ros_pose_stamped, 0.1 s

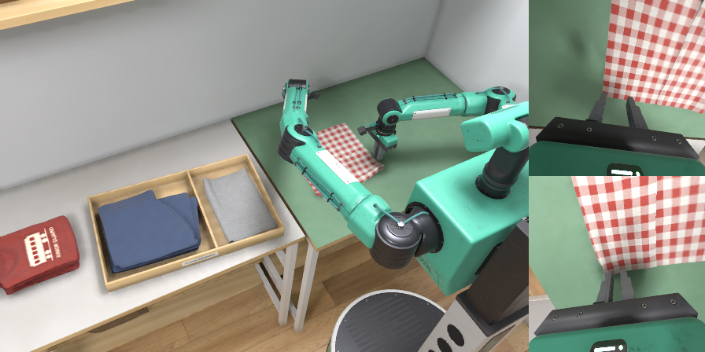R 547 -121 846, -3 0 -100, 100 -1 -3, 14. L 769 113 855, -6 0 -100, -100 2 6, 36. Base. Camera -338 843 2166, 57 -31 -76, -45 -89 3
right_pose: {position: {x: 0.5474, y: -0.1205, z: 0.8464}, orientation: {x: -0.709, y: -0.705, z: 0.012, w: 0.012}}
right_gripper: {position: 0.0138}
left_pose: {position: {x: 0.7693, y: 0.1130, z: 0.8550}, orientation: {x: 0.701, y: -0.713, z: -0.021, w: 0.024}}
left_gripper: {position: 0.0362}
base: {forward: 0.0000, left: 0.0000, turn_left: 0.000}

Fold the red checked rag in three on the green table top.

right_pose: {position: {x: 0.5309, y: -0.1213, z: 0.8295}, orientation: {x: -0.709, y: -0.705, z: 0.000, w: -0.001}}
left_pose: {position: {x: 0.7849, y: 0.1123, z: 0.8469}, orientation: {x: 0.701, y: -0.713, z: -0.003, w: 0.003}}
base: {forward: 0.0001, left: 0.0000, turn_left: 0.000}
